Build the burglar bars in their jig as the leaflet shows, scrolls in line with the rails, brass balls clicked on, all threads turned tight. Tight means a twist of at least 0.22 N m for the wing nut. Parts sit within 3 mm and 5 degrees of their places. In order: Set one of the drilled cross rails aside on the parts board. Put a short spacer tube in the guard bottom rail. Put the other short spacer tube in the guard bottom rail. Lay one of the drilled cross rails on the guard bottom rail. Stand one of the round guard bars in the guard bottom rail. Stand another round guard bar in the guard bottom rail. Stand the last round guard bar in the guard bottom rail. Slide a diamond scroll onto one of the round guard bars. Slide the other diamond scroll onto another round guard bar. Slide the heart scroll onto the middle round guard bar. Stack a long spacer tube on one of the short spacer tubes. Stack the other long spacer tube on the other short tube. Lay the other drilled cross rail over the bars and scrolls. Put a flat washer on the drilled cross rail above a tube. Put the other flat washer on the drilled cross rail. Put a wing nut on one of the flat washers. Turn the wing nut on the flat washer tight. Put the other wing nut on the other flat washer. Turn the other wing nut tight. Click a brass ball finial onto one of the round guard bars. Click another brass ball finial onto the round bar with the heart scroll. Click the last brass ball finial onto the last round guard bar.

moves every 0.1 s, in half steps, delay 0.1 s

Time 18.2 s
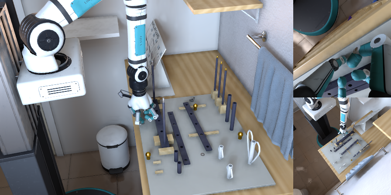C534 R482719531501600500599499512022t500503645i526492609m516522608r484522609l474492609e479554528

R492502502t500492504
hold
Rt500493504
R498500498t500492504
R498484498500502500500t500492505
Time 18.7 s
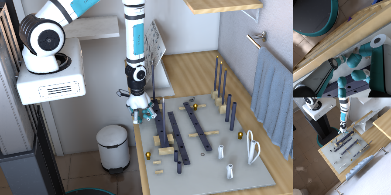C534 R482718531501600500599499512021t500501646i526492609m516522608r484522609l474492609e479554529

R500470502500504500500
R507462520500512500500t500501500
R513464540500522500500t500505497
R516474560500526500500t500506497
R518484568500526500500t500503498
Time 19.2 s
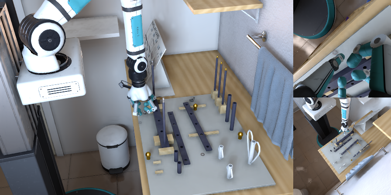C534 R484710540500600500600500498021t500498648i526492609m516522608r484522609l474492609e473547531

R515494556500522500500
R509500538500514500500t500501499
R502502518
R500500504502502500500
hold
